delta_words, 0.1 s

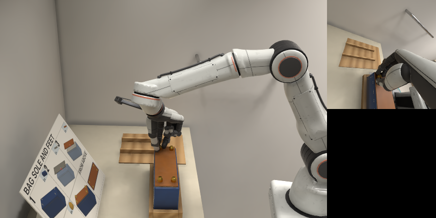R 11 721 1156, 0 100 0, 47 0 88, 10, tips 20 51 176, 35 81 178, 9 83 177, -13 57 85, -30 57 77. Base. Camera 862, 2 45 89, 100 -4 0

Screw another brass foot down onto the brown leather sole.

R right 1 up 1 ccw 26 open 4t500498500i500503500m501503500r500500500l501500500 B500500500
